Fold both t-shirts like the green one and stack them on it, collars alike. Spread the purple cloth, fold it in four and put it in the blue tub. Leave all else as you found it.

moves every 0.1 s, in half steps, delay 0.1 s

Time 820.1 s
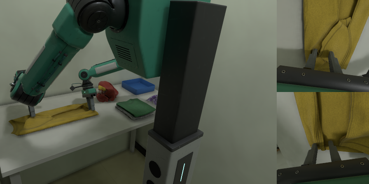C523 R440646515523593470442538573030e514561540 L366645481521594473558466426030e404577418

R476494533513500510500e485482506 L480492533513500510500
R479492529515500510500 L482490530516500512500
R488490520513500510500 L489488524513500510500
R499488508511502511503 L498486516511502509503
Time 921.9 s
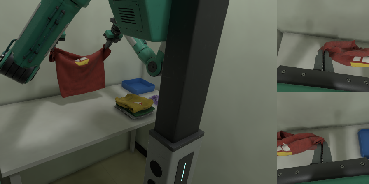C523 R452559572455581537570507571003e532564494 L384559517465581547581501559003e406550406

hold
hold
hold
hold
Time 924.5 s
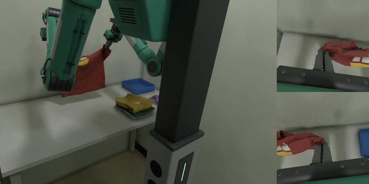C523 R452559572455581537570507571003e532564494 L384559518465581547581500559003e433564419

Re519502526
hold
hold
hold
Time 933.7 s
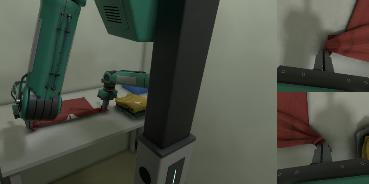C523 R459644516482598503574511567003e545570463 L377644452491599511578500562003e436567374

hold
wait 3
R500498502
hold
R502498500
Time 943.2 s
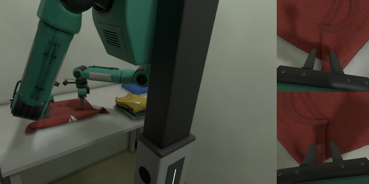C523 R424643518500600502471498596034e515578493 L383643483498600501583502444034e416580396

R506514497502518502500 L505514495500484500500
R506510497500512500500e499498506 L503508496500488500500
R504504500500506500500 L502504498
hold
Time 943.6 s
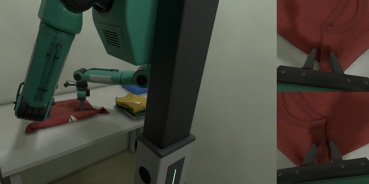C523 R425646517500600503482497598034e515578491 L384647482498600501588502453034e419581396

hold
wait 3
R502500500
L502500500
R502500500
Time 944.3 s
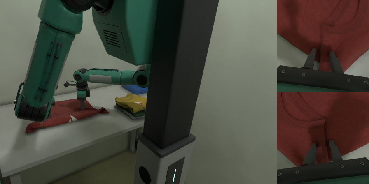C523 R425646517500600503482497598034e515578492 L384647482498600501588503453034e419581396

R502500500 L502500500
R502502500 L502500500
L504502500
R502500500
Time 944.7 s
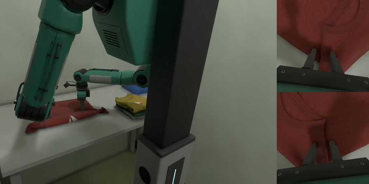C523 R425647517500600503482497598034e515578492 L383647482498600501588503453034e419581396

R502500500 L502502500
R502502500
R502502500 L502500500
L502500500
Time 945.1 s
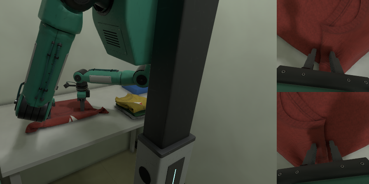C523 R425648517500600503482497598034e515578492 L384648482498600501588503453035e419581396

R504500500 L502502500
R504502500
L502500500
R502502500 L502500500500500500497
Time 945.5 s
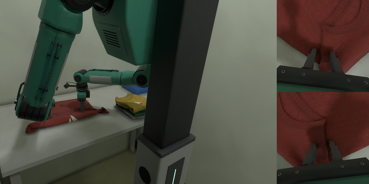C523 R425648517499600503482497598034e515578492 L383649482498600501588502453035e419581396

R502502500 L502500500500500500509
R502502498500500500495 L504500500500500500497
R503500496 L506502497
R503500496500500500490 L508502497500500502495
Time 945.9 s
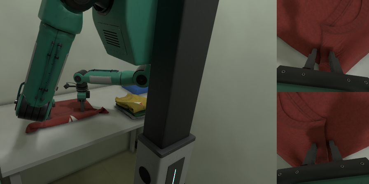C523 R425649517500600502482497598029e515578492 L384649482498600501588502453028e420582396

R503502496 L508500497
R503500494500500500494 L506500497500500500495
R503500494 L506502497
R503502494500500500495 L508500497500500500494
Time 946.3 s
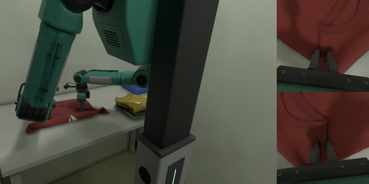C523 R425649516500600502482498598018e515578491 L385650482498600501588503453018e420582395

R503502494 L507500495
R505500491500500500494 L509502495500500500494
R504500487500500500494 L511502495500500500494
R505502489500500500495 L511500495
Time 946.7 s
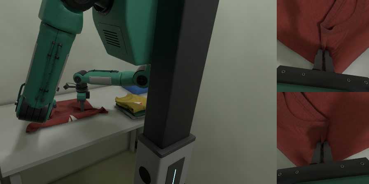C523 R425649515500600502482498598004e515579490 L386650481498600502588503453004e421582394

L507500495500500500495
L504502498
R504500498
hold
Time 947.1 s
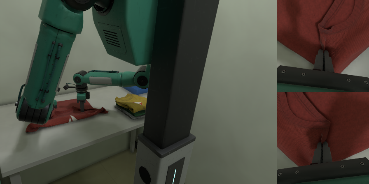C523 R426649514500600502482498598003e516579490 L387650481498600502588503453002e421582394

hold
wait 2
L502500500e511504509
Le532510516
Le547514522
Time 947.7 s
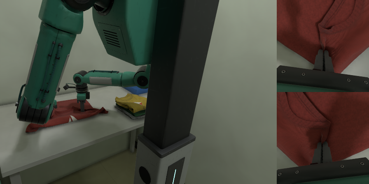C523 R426649514500600502482498598003e516579490 L387650481498600502588503453002e424583395

Le549514524
hold
hold
hold
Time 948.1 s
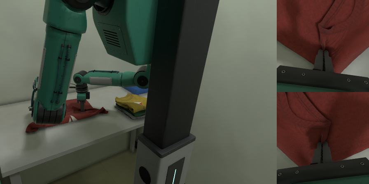C523 R426649514500600502482498598003e516579490 L387650481498600502588503453002e431585397

hold
R502490498 L504490498
R504480498500500502500 L505480495
R505468495502498502500 L505468495498502502500
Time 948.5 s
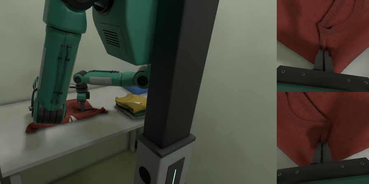C523 R426648514500600502482498598003e517579490 L387649480498600502588503453002e431585397

R507460491502496500500 L507460493498504502500
R511456489502494500500 L511456489500506502500e504502487
R514456486502492502500 L512456484502506504500
R518456482504488501500 L516456482503508506500
